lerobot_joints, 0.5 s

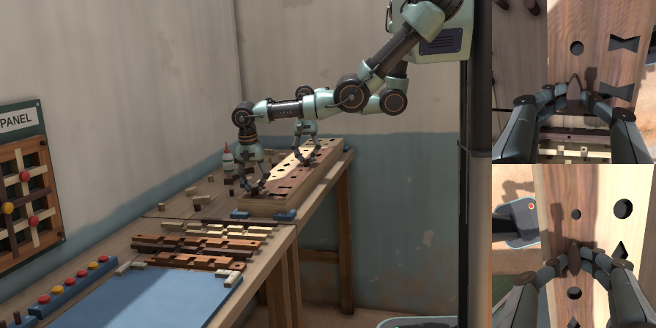R joints 4 2 100 10 -102 15, 445 -219 89, 3 14 -99, 97 -23 0, 16, tips 0 -17 146, 12 16 147, -12 17 147. L joints 39 -9 48 1 -88 -9, 605 121 88, -2 -14 -99, -97 24 -2, 17, tips 0 17 145, 12 -17 147, -12 -16 146. Torso joints 863. Base. Camera 398 1647 534, 14 -96 -23, -99 -12 -9
{"right_j1.pos": 3.9, "right_j2.pos": 2.4, "right_j3.pos": 100.1, "right_j4.pos": 10.5, "right_j5.pos": -102.1, "right_j6.pos": 15.5, "right_grip.pos": 13, "right_thumb_x.pos": 0.0, "right_thumb_y.pos": -17.1, "right_thumb_z.pos": 146.1, "right_index_x.pos": 11.5, "right_index_y.pos": 16.0, "right_index_z.pos": 146.8, "right_middle_x.pos": -11.5, "right_middle_y.pos": 16.5, "right_middle_z.pos": 147.2, "left_j1.pos": 39.3, "left_j2.pos": -8.7, "left_j3.pos": 47.9, "left_j4.pos": 1.4, "left_j5.pos": -87.5, "left_j6.pos": -8.7, "left_grip.pos": 13, "left_thumb_x.pos": 0.0, "left_thumb_y.pos": 17.1, "left_thumb_z.pos": 145.4, "left_index_x.pos": 11.5, "left_index_y.pos": -16.8, "left_index_z.pos": 146.5, "left_middle_x.pos": -11.5, "left_middle_y.pos": -16.3, "left_middle_z.pos": 146.3, "t1.pos": 862.7, "forward.pos": 0.0, "left.pos": 0.0, "turn_left.pos": 0.0}

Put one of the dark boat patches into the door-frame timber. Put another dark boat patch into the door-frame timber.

{"right_j1.pos": 4.8, "right_j2.pos": -2.1, "right_j3.pos": 98.2, "right_j4.pos": -0.9, "right_j5.pos": -102.8, "right_j6.pos": 13.2, "right_grip.pos": 1, "right_thumb_x.pos": 0.0, "right_thumb_y.pos": -9.5, "right_thumb_z.pos": 143.5, "right_index_x.pos": 11.5, "right_index_y.pos": 11.2, "right_index_z.pos": 144.7, "right_middle_x.pos": -11.5, "right_middle_y.pos": 10.2, "right_middle_z.pos": 145.4, "left_j1.pos": 38.8, "left_j2.pos": -11.2, "left_j3.pos": 47.2, "left_j4.pos": -7.3, "left_j5.pos": -85.7, "left_j6.pos": -6.7, "left_grip.pos": 1, "left_thumb_x.pos": 0.0, "left_thumb_y.pos": 11.1, "left_thumb_z.pos": 143.3, "left_index_x.pos": 11.5, "left_index_y.pos": -11.2, "left_index_z.pos": 144.8, "left_middle_x.pos": -11.5, "left_middle_y.pos": -11.5, "left_middle_z.pos": 144.8, "t1.pos": 862.6, "forward.pos": 0.0, "left.pos": 0.0, "turn_left.pos": 0.0}
